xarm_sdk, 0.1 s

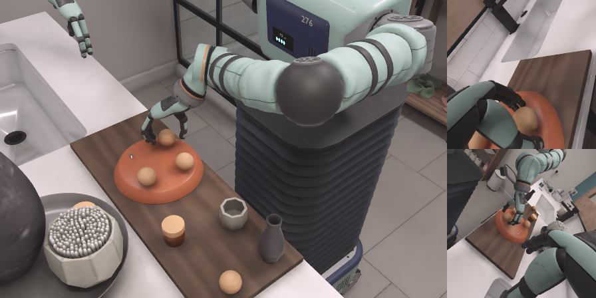R 481 -298 197, 0 0 -100, 7 100 0, 81, tips 13 -10 103, 18 89 104, 3 90 105. L 422 -47 61, -1 0 -100, -87 50 1, 49, tips 13 -8 104, 18 -70 105, 3 -70 105. Base. Camera 771 604 696, -45 -58 -68, -79 61 0
right.set_servo_cartesian([481.2, -297.9, 196.6, -179.9, 0.1, 176.1])
right.set_gripper_position(850)
right.move_thumb(12.6, -10.3, 103.3)
right.move_index(17.8, 89.0, 104.3)
right.move_middle(3.4, 89.6, 105.3)
left.set_servo_cartesian([421.5, -47.1, 61.2, 179.5, -0.3, -119.8])
left.set_gripper_position(519)
left.move_thumb(12.5, -8.1, 104.0)
left.move_index(17.6, -70.2, 105.0)
left.move_middle(3.5, -69.8, 104.9)
base.move(0.0, 0.0, 0.0)

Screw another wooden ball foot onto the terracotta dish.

right.set_servo_cartesian([480.9, -298.6, 196.5, -179.9, 0.1, 176.1])
left.set_servo_cartesian([422.8, -48.2, 61.7, 180.0, 0.0, -92.8])
left.set_gripper_position(524)
left.move_thumb(12.4, -8.2, 104.0)
left.move_index(17.6, -70.4, 105.0)
base.move(-0.1, 0.1, 0.0)
